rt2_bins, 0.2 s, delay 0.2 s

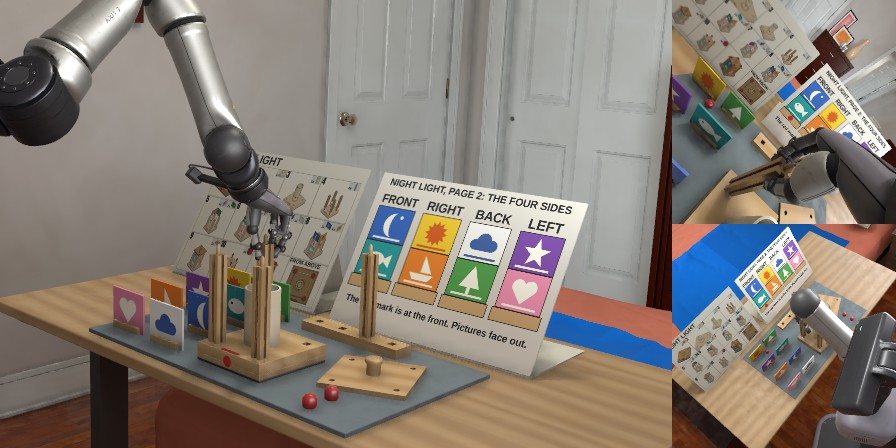R 348 -401 170, 2 2 -100, 89 -45 1, 15, tips 12 24 105, 20 52 106, 5 53 105, -8 35 48. Base. Camera -1076 -964 526, 94 29 -20, 31 -95 4

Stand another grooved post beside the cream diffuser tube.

0 128 128 129 128 128 128 253 127 125 129 129 130 129 128 128 128 128 128 128 128 128 128
